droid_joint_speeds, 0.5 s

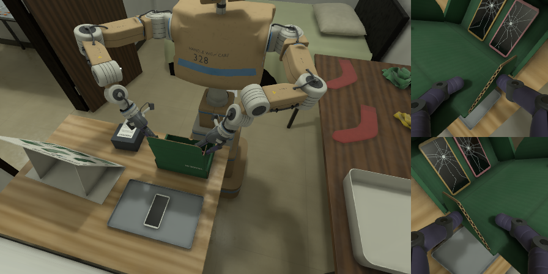R joints 101 39 -103 93 -53 17 93, 468 -162 199, 12 49 -86, 51 71 48, 39, tips 0 -28 146, 0 27 147. L joints 87 18 -78 82 -70 2 95, 469 34 200, 12 -49 -86, -51 71 -48, 38, tips 0 28 146, 0 -27 146. Torso joints 495. Base. Camera 914 158 895, -59 -15 -79, -24 97 0

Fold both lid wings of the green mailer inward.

[-0.01, -0.04, 0.02, 0.00, 0.00, -0.02, 0.05, 0.67, 0.000, 0.002, -0.001, 0.000, 0.000, 0.000, 0.00, -0.06, 0.00, -0.03, 0.00, -0.02, 0.02, 0.67, 0.000, 0.000, 0.000, 0.000, -0.004, 0.001, 0.000, 0.000, 0.000, 0.000]
